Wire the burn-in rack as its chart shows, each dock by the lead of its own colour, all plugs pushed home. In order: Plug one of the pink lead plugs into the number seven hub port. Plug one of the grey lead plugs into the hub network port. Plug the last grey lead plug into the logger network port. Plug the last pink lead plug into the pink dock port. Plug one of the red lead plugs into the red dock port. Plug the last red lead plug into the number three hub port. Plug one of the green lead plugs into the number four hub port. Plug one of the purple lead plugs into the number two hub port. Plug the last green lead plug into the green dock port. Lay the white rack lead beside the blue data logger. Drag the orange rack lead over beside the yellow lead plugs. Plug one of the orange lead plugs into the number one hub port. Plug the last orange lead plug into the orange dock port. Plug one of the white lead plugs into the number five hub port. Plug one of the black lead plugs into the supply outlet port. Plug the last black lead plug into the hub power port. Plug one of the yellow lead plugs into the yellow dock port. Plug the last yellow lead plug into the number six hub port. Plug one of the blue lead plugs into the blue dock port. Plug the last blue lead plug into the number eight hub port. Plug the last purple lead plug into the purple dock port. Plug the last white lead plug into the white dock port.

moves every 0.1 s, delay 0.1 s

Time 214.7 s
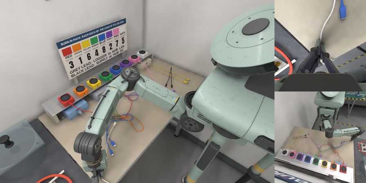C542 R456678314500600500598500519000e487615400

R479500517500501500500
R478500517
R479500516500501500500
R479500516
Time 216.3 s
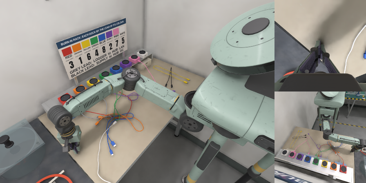C542 R423677343500600500599500513000e488620406

hold
hold
hold
hold
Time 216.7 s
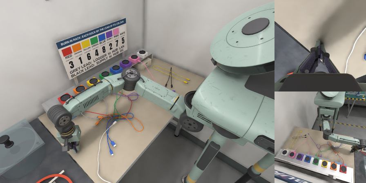C542 R422677344500600500599500513000e488620406

hold
hold
hold
R504492496500499500530
R510483491500497500500
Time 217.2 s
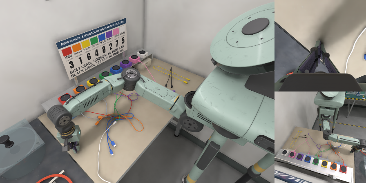C542 R422677344500600500599500513000e488620406

R517477485500494500500
R521477481500493500500e503485495
R526483477500492500500
R529490474500491499500
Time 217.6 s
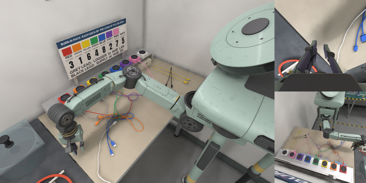C542 R430668337500600500598501521026e489616405

R530494473500491499500
R530495472500491499500e499492492
R530494472500491500500
R530494471500490500500
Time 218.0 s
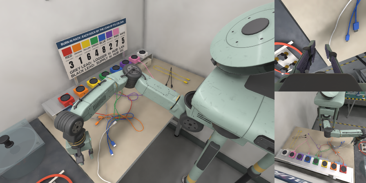C542 R441666326500600500595500533030e489613403

R532494470500490499500
R532494470500491499500e491508485
R532494471500491500500
R530494473500491500500
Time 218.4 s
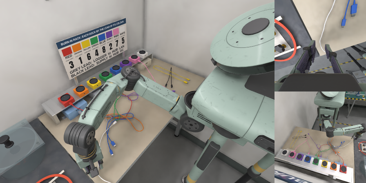C542 R456663312500600500588500547030e487612397

R531494472500491500500
R531495472500491499500
R524496478500493499500
R517497484499495500500
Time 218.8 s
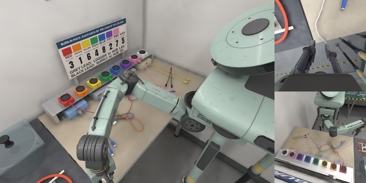C542 R467661302500600501582500557030e484612390

R509499492
hold
R500500500500500499500
hold
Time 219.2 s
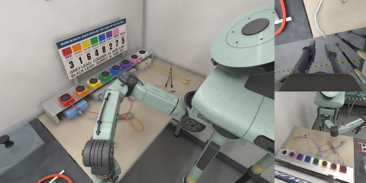C542 R471660298499600500580501560030e484611386

hold
hold
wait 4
R499504502500496500488
R497507504500491500500
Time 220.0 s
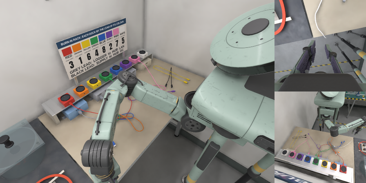C542 R471660298500600500580500561030e484612386

R494511506500487500500
R492513508500484500500e498510508
R493515510500482500500
R494515511500482500500
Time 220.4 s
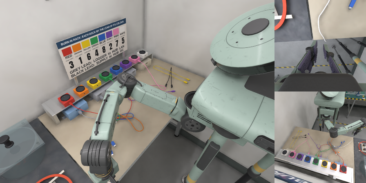C542 R469664300500600500568500573018e483615389

R493514511500482500500
R492513511500483500500
R494511509500486500500
R496508506500490500500
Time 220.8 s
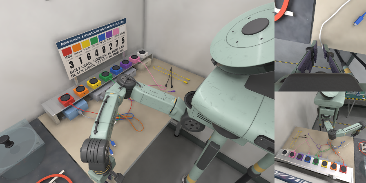C542 R466670305500600500547500588018e482621393

R498504503
hold
hold
hold
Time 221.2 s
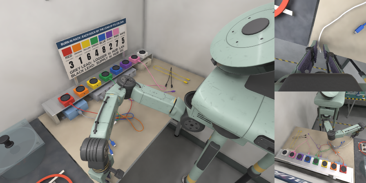C542 R465672306500600500539500592018e482623395

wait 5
R499503500
R498506500
R496509500
R495511500500501501500
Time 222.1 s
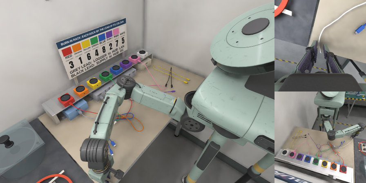C542 R465673306501600500539500592018e482624395

R496510500e500501500
R497507500500501500500
R498503500
hold
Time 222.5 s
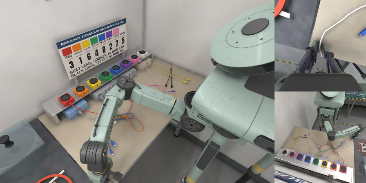C542 R463677306500600500540500592018e482625395

hold
hold
R500500500500500500482
hold
hold
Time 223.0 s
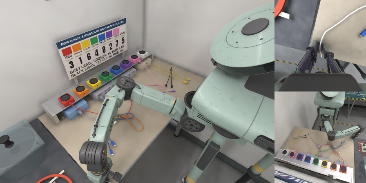C542 R463678306500600500540500592017e481625394

hold
hold
hold
hold
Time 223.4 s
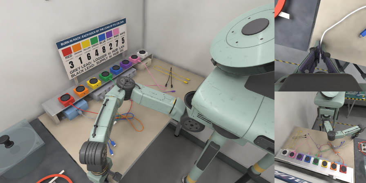C542 R463678306500600500540500592002e481625394

hold
hold
hold
hold
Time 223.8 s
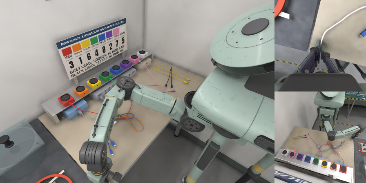C542 R463678306500600500540500592001e481625394

R496499504500502500500
R492497510500503500500
R486498517500505500500
R482499521500507500500
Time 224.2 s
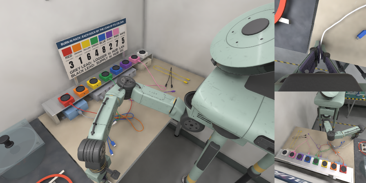C542 R461677309500600500543500590001e482625396

R480500522500509500500
R479499521500510500500e506497512
R479498520500510500500
R479497519501511501500
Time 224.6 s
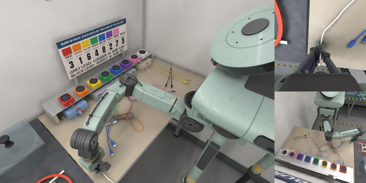C542 R452677318500600500554500584001e484626402

R479498520501511501500
R479499521500511500500
R480500521500511500500
R481501520500511500500e504498508
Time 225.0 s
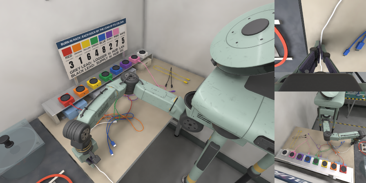C542 R444676327500600500567500574001e486626405

R481501519500511501500
R481500520500511501500
R480501520500511500500
R478500521500511500500
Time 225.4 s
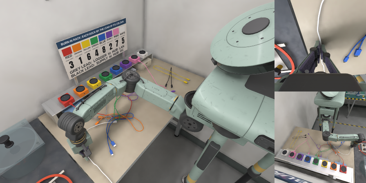C542 R436676335500600500578500562001e488626408

R478501521500511500500
R480501520500510500500e502498502
R484501515500508500500
R489499510501506501500
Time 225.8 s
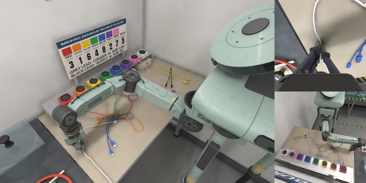C542 R427677344501600500587500550001e488626410

R494500505
hold
R500500500500500500500
hold
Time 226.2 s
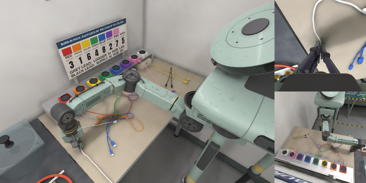C542 R425676346500600500589500546001e488626409

hold
hold
hold
hold
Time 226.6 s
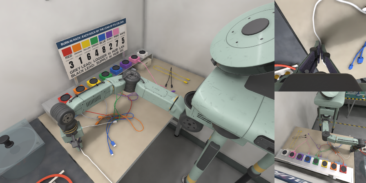C542 R425676346500600500589500546001e488626409

hold
R500494498500496500500
R499486496500492500500
R499478494500487500500
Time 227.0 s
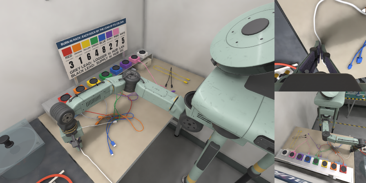C542 R425675345500600500587500549001e488626409

R500473492500484500500
R500471492500482500500
R499471492500482500500e498486488
R498472492500483500500
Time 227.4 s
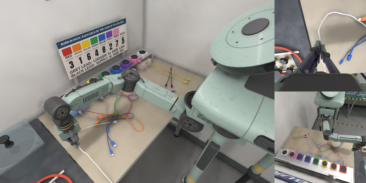C542 R425665343500600500575500566001e487622405

R499471489500483500500
R500472486500483500500
R499473485500483500500
R497474483500484500500
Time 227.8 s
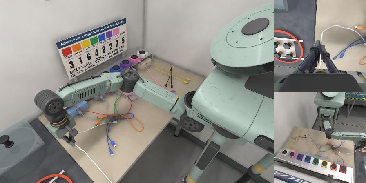C542 R424652337500600500554500584001e486617399

R497475482500484500500e497487476
R497478481500485500500
R497479480500486500500
R497480478501487500500
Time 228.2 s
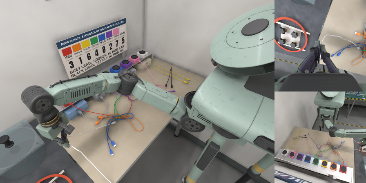C542 R423641330500600499533500594001e484612390

R498480477501486501500
R498479476500486501500
R498479477500486500500
R498480478500486500500
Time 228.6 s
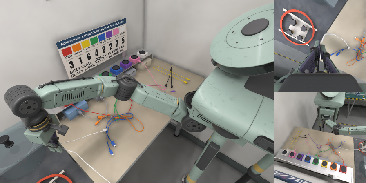C542 R422632320500600500514500599001e483609377

R498481478500486501500
R497481479500486501500e507486463
R495482478500487500500e512483456
R496485482500490500500
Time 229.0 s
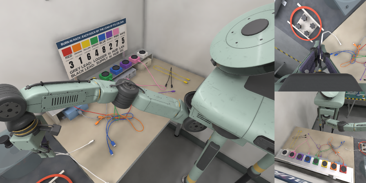C542 R421625312500600500495500600001e484604362

R498488487500493501500e510490469
R499494494500496501500
R499496498
hold
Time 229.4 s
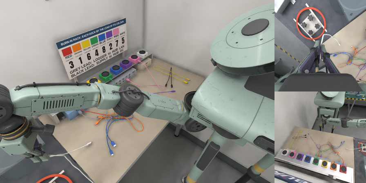C542 R420620306500600500484500599001e488600348

hold
hold
hold
hold
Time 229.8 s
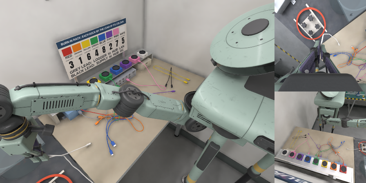C542 R419620306500600500484500599001e489600348

hold
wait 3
R499501507500504500500
R498503515500509500500
R497503524500513500500
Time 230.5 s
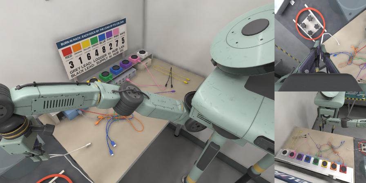C542 R419620308500600500488500599001e488600349

R497503529500516500500
R497502531500518500500
R497502532500518500500e501495530
R496503532500518500500
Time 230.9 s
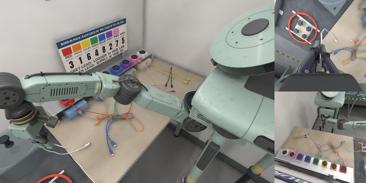C542 R418622320500600500511500599001e487599363

R497503534500519499500
R497503534500519499500
R496504533500518500500
R496504531500517500500
